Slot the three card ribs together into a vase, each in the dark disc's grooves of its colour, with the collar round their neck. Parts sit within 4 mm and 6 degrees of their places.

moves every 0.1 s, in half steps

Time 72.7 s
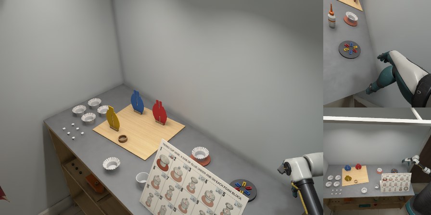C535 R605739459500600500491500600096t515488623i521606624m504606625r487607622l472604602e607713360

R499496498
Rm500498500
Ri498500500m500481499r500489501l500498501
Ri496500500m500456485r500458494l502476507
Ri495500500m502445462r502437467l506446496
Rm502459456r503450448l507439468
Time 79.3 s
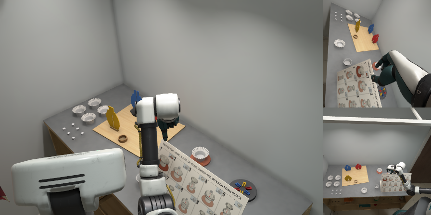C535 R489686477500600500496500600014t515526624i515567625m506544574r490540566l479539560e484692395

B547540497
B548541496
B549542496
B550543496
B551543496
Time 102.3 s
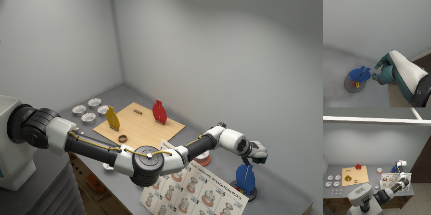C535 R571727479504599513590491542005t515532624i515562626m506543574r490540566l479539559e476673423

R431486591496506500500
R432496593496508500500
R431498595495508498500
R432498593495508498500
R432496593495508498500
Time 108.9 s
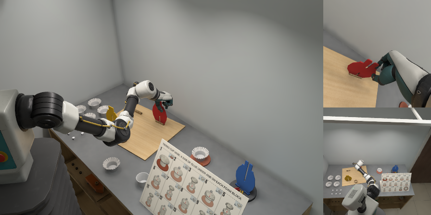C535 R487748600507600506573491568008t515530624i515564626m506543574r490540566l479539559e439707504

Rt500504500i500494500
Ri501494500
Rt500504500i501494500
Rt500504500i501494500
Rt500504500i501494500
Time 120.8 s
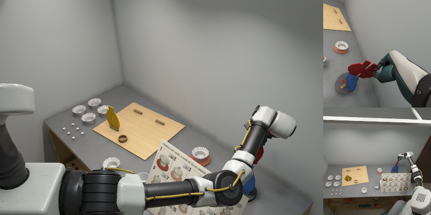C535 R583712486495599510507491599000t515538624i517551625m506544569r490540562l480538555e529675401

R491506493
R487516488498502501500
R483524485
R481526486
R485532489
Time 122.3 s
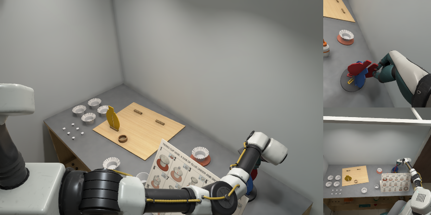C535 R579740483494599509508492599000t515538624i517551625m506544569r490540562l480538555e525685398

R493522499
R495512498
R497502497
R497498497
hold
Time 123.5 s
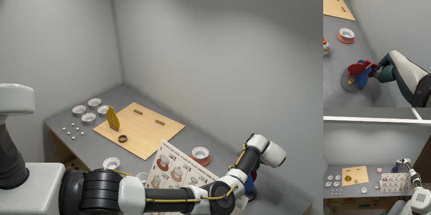C535 R579743483494599509508492599000t515538624i517551625m506544569r490540562l480538555e524686400

hold
R496498495
R494502496
R495504498502500499500
R493506499
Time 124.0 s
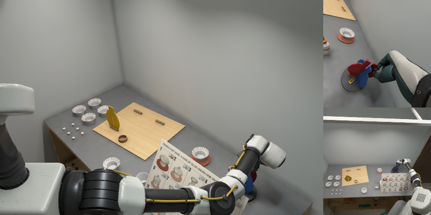C535 R579744483494599509508491599000t515538624i517551625m506544569r490540562l480538555e524687400

R495506498
R495506498
R497504497
R497506497
hold
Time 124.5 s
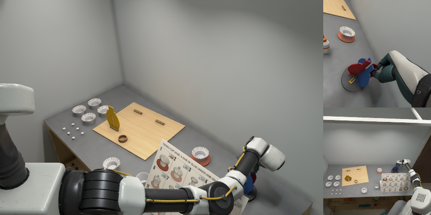C535 R579746483494599510508491599000t515538624i517551625m506544569r490540562l480538555e523687401

R495500498
R495496498499500498500
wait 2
Rt501507498i501493497l500500499
Rt500502499i500498499l500500499
Rt500499500i500501500l500500501
Rt500497500i500503500l500500501
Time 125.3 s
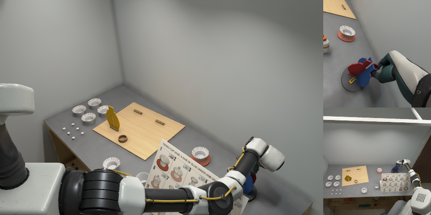C535 R579747483495599509508491599000t515537624i517552625m506544569r490540561l479538555e523688401

Rt500495500i500505500
Rt500493500i499510500m500500503r500500502l500500501
Rt500497500i499508500m500500502l500500502
Rm500500502r500500502
R497490499i499501500m500500502r500500502
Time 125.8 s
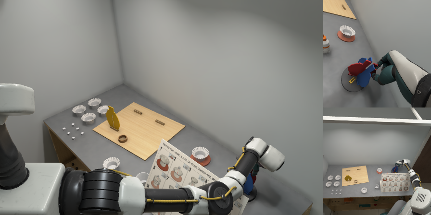C535 R579747483495599509508491599006t515531624i516561625m506544571r490540564l479538557e523688401

R504468498m500500502r500500502l500500501
R512442497m500500502
R513416499m500500502r500500501l500501501
R506404500500502500500
R481422508497516499500l501501501
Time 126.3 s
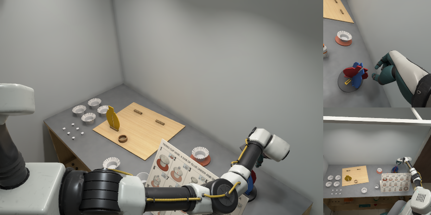C535 R582733484495599509509491599006t515532624i515562625m506543574r490540566l478539558e526683399

R457450517497530497500l500500501
R436474528497540497500l500500501
R426484536498546496500
R418494542498552494500
R412500544498558494500
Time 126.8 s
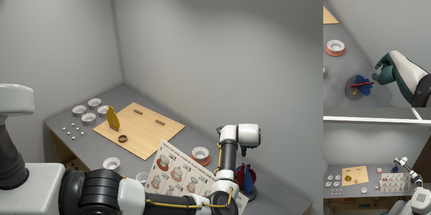C535 R567726491501600507541493591006t515532624i515562625m506543574r490540566l478539559e524691393

R411498547495562493500
R407498549495564493500
R405498552495564493500
R402498551495566493500
R402498551493566494500
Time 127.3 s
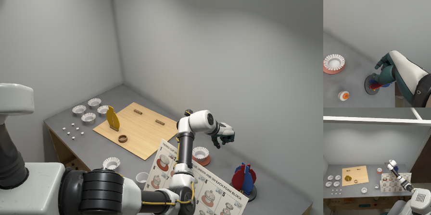C535 R545726504509600501582492556006t515532624i515562625m506543574r490540566l478539559e495707417

R407498549493562494500
R418498542493554494500
R446496526496534495500
R476496510
hold
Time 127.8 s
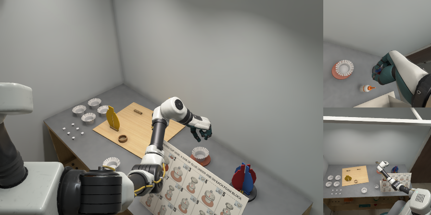C535 R529726513511599494597490522006t515532624i515562625m506543574r490540566l478539559e475701436

R500498496500500500500
hold
hold
hold
hold
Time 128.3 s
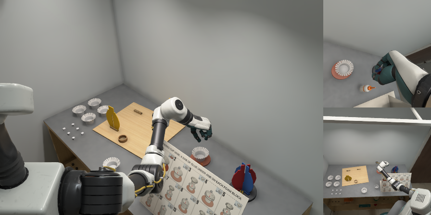C535 R530727512511599494597490522006t515532624i515562625m506543574r490540566l478539559e475701436

hold
R499496498
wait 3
B501500502
B506502511
B513504525
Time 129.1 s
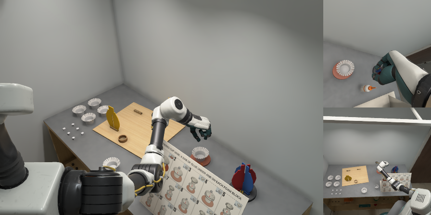C535 R528726514511599494597490523006t515532624i515562625m506543574r490540566l478539559e474701437

B521507539
B528509552
B534511562
B538513570
R498498501 B540514574
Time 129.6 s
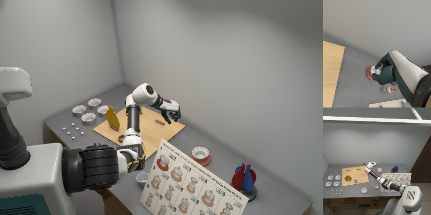C535 R493727551512599496590490542006t515532624i515562625m506543574r490540566l478539559e455701464

B540515575
B538514571
B535513567
B530510558
B525508547
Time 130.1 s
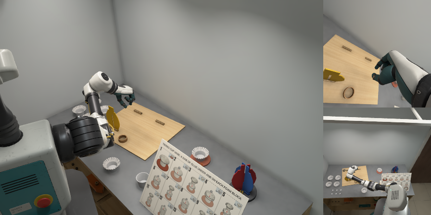C535 R438727586513599499577490563006t515532624i515562625m506543574r490540566l478539559e424702492

B518506533
B510503519
hold
hold
hold
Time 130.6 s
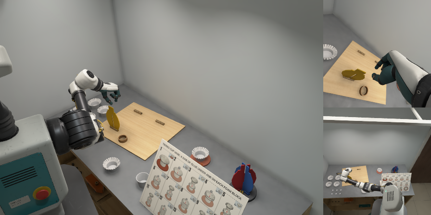C535 R424727592513599500572490568006t515532624i515562625m506543574r490540566l478539559e416702498

hold
hold
hold
hold
hold
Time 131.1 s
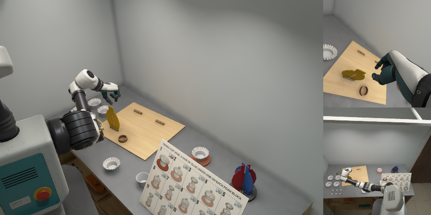C535 R423727592513599500572490568006t515532624i515562625m506543574r490540566l478539559e415701498

hold
R498518496t500494500i499506500
R498540494
R498558494i500505500
R498558496
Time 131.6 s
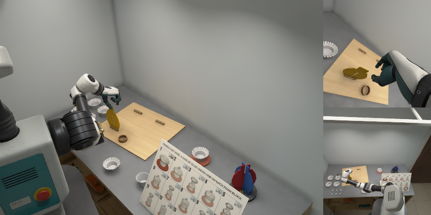C535 R423734592513599500572490568014t515526624i515567625m506544574r490540566l478539559e415703497

R498558496
R500554494
R498540496
R498530496
R499516498
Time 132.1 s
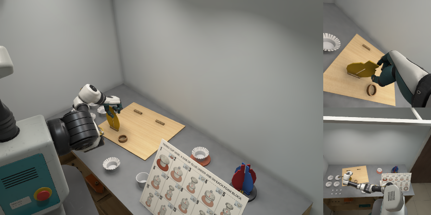C535 R423747592513599500572490568014t515526624i515567625m506544574r490540566l478539559e415705495

R499508498
hold
R498496496
hold
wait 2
Rt501504500i500496500
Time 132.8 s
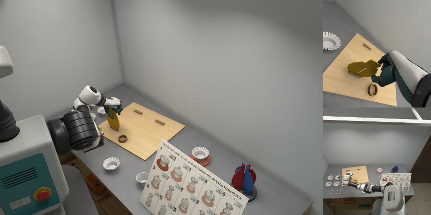C535 R423748592513599500572490568014t515526624i515567625m506544574r490540566l478539559e415705495

hold
Rt500504500i500496500
Rt500504500i500495500
hold
Rt500503500i500495500
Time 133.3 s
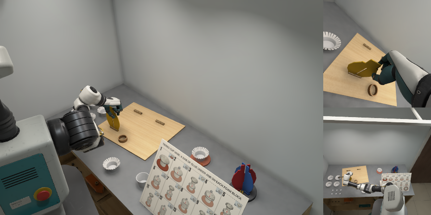C535 R423748592513599500572490568005t515532624i515560625m506543574r490540566l478539559e415705495

Rt500503500i501495500
Rt500503500i501495500
Rt500503500i501495500
Rt499503500i500495500
Rt499503501i500495500
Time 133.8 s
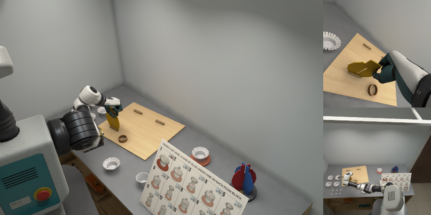C535 R423748592513599500572490568000t515536624i516553626m506543574r490540566l478539559e415705495

Rt500504500
Rt500501500
Rt501505498i501495499m500500499
Rt501510496i501491497m500500497r500500497l501501498
Rt501511496
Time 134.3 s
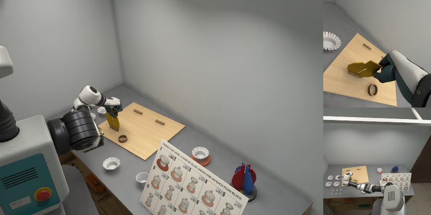C535 R423748592513599500572490568000t515538624i517551626m506544572r490540564l479539558e415705495

Ri502490497m500500497r500500497l501501497
Rm500500497r500500498l501499499
Rl501499499
Rl501499499
hold
Rl501499499
Rt502509497
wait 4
R501466497
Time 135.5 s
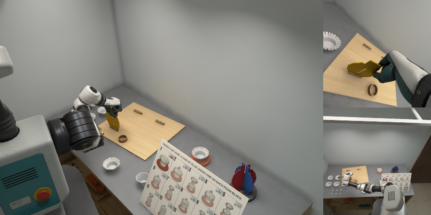C535 R423748592513599500572490568000t515538624i518551626m506544569r491540562l480538555e415705495

R506438498500496500500
R524418497501480502500
R549420493499462503500
R573424494500444504500
R588428494502432504500
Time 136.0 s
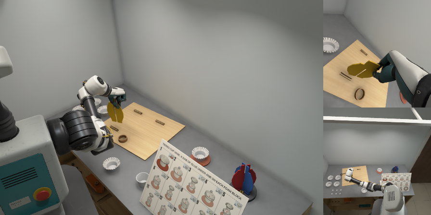C535 R432731591511599503555492583000t515538624i518551625m506544569r491540562l480538555e428708493

R592434493502428504500
R588436492500428504500
R584438494500430504500
R579440494500434504500
R578442494500438504500
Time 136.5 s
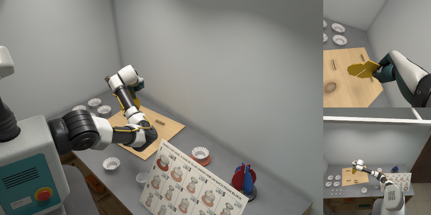C535 R454717590505600508497492600000t515538624i518551625m506544569r491540562l480538555e472696487

R576444495500440504500
R576444495500442506500
R575446498500444506500
R568450498500450506500
R542466498502468504500
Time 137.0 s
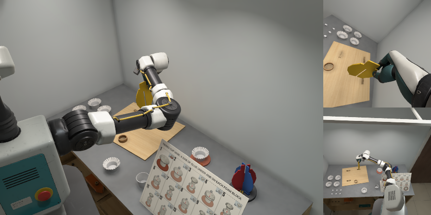C535 R472704589497600508450492586000t515538624i518551625m506544569r491540562l480538555e491670486

R514484497501486502500
hold
hold
hold
B498500500
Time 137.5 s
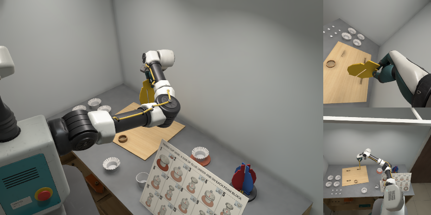C535 R474703589496600508445491583000t515538624i518551625m506544569r491540562l480538555e491669487

B495499500
B489498501
B483496501
B477495501
B471494501
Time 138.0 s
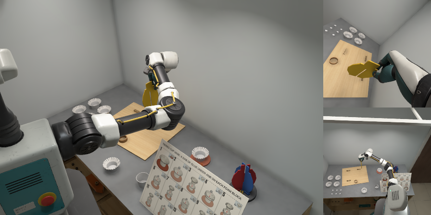C535 R479703583496600508444491583000t515538624i518551625m506544569r491540562l480538555e495669481

R501496493 B466493502
B462492503
B458492503
B453491502
B450490502
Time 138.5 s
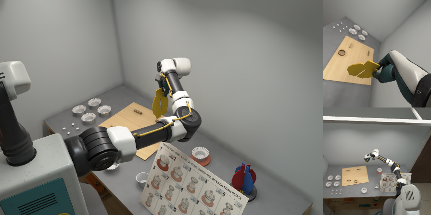C535 R492703566496600508444491582000t515538624i518551625m506544569r491540562l480538555e508669466

B446489503
B444488503
B440488503
B439487503
B438487504
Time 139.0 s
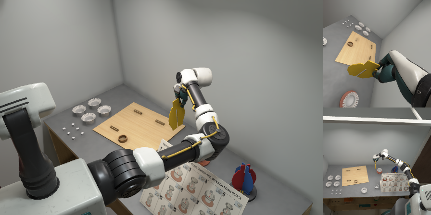C535 R511703542496600508443491582000t515538624i518551625m506544569r491540562l480538555e527669443

B437487503
B436487503
B436487503
B437487504
B438488504
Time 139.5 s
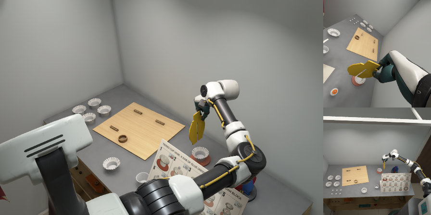C535 R531703517496600508442491581000t515538624i518551625m506544569r491540562l480538555e548669418

B439488503
B442488503
B445488503
B448489503
B451490503
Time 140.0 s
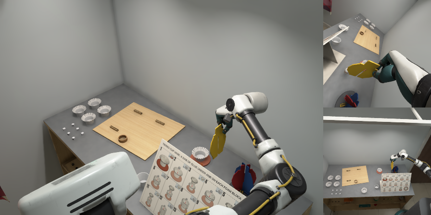C535 R549703495496600508441491580000t515538624i518551625m506544569r491540562l480538555e568669396

B455491502
B459492502
B464493502
B469494502
B474495501
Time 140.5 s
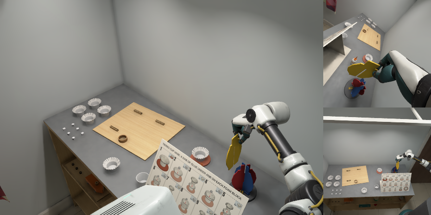C535 R561703480495600508440491580000t515538624i518551625m506544569r491540562l480538555e582669381

B480496501
B486497501
B492498501
hold
B498498502
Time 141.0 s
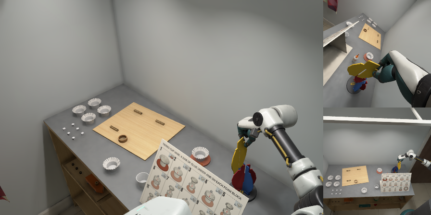C535 R564703477495600508440491579000t515538624i518551625m506544569r491540562l480538555e586670376

B495495505
B491491508
B488487511
B485483515
B482480518
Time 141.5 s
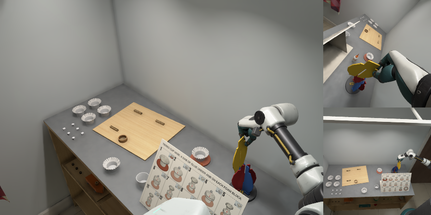C535 R566703478495600508437491577000t515538624i518551625m506544569r491540562l480538555e591669378

B480477520
B477475522
B476473524
B474471526
B473469527
